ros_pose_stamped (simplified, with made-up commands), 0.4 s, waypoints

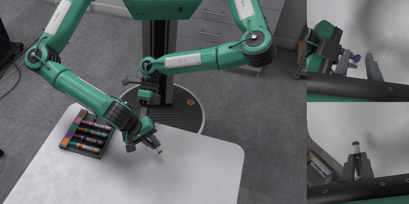R 600 -40 78, -2 57 -82, 20 -80 -56, 13. L 535 -80 114, 73 -16 -67, -63 24 -74, 32. Base. Camera 1247 -63 1026, -67 2 -74, 2 100 0
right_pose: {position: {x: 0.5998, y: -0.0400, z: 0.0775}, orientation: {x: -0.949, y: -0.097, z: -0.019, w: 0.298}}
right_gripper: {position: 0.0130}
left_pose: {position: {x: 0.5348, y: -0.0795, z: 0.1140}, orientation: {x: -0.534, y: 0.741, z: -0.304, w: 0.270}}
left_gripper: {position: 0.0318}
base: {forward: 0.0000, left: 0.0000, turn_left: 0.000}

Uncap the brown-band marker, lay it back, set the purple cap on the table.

right_pose: {position: {x: 0.5996, y: -0.0402, z: 0.0776}, orientation: {x: -0.949, y: -0.097, z: -0.019, w: 0.298}}
right_gripper: {position: 0.0003}
left_pose: {position: {x: 0.5405, y: -0.0753, z: 0.1108}, orientation: {x: -0.534, y: 0.741, z: -0.304, w: 0.271}}
base: {forward: 0.0000, left: -0.0001, turn_left: 0.000}
